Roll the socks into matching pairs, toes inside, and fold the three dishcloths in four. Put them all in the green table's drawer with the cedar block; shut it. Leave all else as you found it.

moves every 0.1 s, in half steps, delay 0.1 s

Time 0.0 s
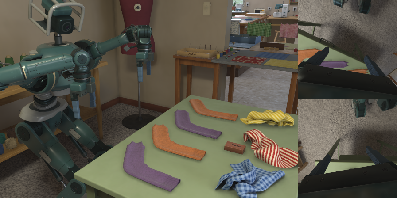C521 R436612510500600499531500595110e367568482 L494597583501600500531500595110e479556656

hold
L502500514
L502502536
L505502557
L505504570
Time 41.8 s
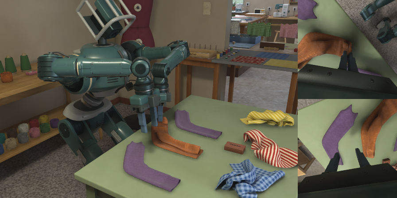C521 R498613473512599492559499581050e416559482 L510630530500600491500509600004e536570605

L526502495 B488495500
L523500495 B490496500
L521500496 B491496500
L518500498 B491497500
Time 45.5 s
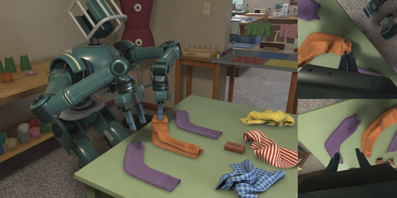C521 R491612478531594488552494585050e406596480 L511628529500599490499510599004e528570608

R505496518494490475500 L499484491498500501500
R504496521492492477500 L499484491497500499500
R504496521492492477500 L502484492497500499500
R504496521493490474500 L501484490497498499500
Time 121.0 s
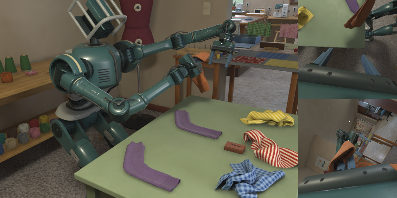C521 R565576597566475571560575471004e468614521 L591595626471591469427500568088e541570671

R499494498475508476500
R499492498475508476500
R499492498475506476500
R499492498475506476500
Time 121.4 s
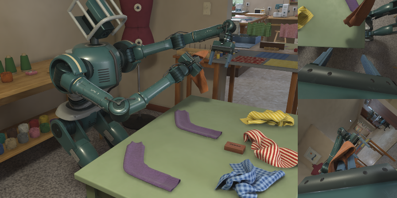C521 R565575597565476572570557456004e469613521 L591595626471591469427500568088e541570671

R499492498474508474500
R499492498475508476500
R499492498477506475500
R499492498477506475500
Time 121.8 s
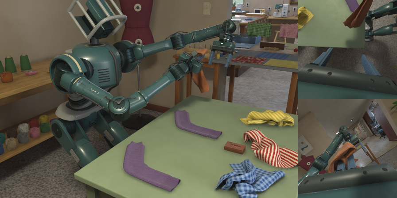C521 R565573597565478573575534443004e469612521 L591595626471591469427500568088e541570670

R499494498475508473500
R499492498474508474500
R499492498475506476500
R499490498477506475500
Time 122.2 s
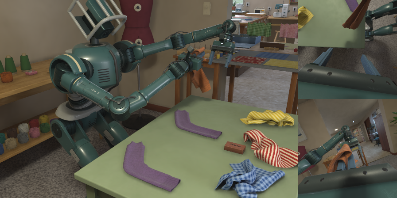C521 R565571596565480574576509436004e469612521 L591595626471591469427500568088e541570670

R499492498477506475500
R499494498475508473500
R499492498475508473500
R499492498477506475500
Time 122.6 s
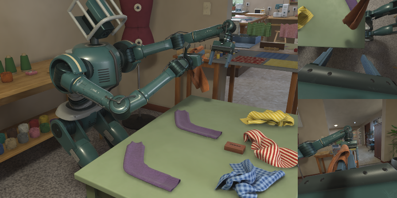C521 R564570596565480574572483433004e470611521 L591595626471591469427500568088e541570671

R499492498477506475500
R499494498478506476500
R500496500485504484500
hold
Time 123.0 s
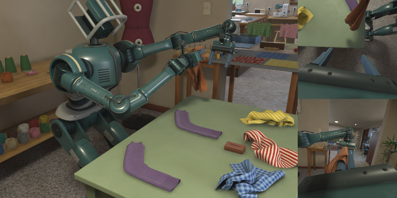C521 R564568596564481574564460434004e470611522 L591595626471591469427500568088e541570671

hold
hold
hold
hold
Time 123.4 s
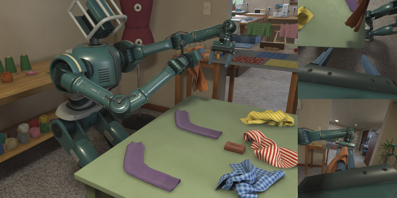C521 R564568596564481574563458435004e470611522 L591595626471591469427500568088e541570671

hold
hold
hold
hold
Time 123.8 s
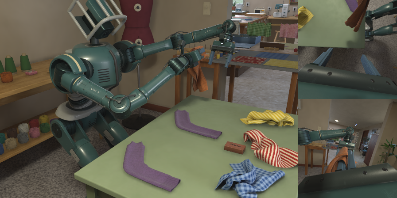C521 R564568596564481574563459435004e470611522 L591595626471591469427500568088e541570671

hold
hold
hold
hold
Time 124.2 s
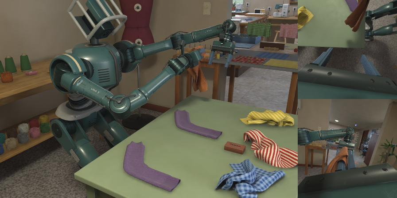C521 R564568596564481574563459435004e470611522 L591595626471591469427500568088e541570671

hold
R498502501506496513500
R498504501512490526500
R498504501515488531500
R499506503516490532500
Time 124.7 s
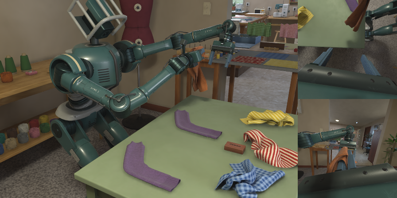C521 R564569596563485577572473436004e470609521 L591595626471591469427500568088e541570671

R499506503514490534500
R500504500513490532500
R501504502514490534500
R499506503516492532500
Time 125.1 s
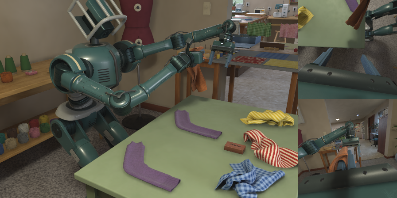C521 R564570596560492580580498440004e471605520 L591595626471591469427500568088e541570671

R498506504515492531500
R498506501516492532500
R500504500516494532500
R499504503515494531500
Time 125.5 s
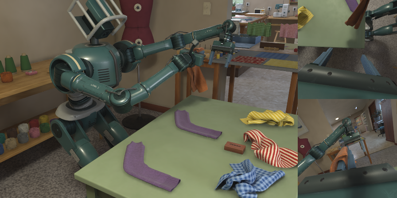C521 R564571597557496582580524445004e471603519 L591595626471591469427500568088e541570671

R500504500515494531500
R500504500518496531500
R498504501518496531500
R499504503518496529500
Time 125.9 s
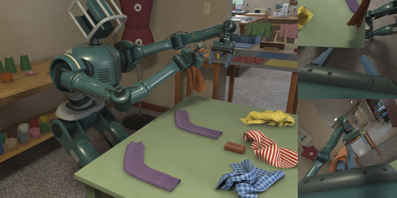C521 R564572597555498584574547452004e472601519 L591595626471591469427500568088e541570671

R501504502518496529500
R501504502518496529500
R500502500521496529500
R500502500521496529500
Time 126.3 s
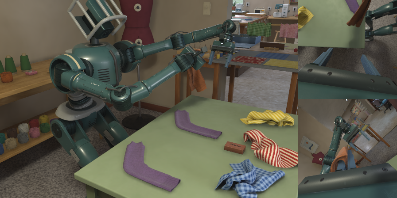C521 R564573597553497585563568463004e472600519 L591595626471591469427500568088e541570671

R500504500520498527500
R499502503522498526500
R500502500523496528500
R500502500523496528500
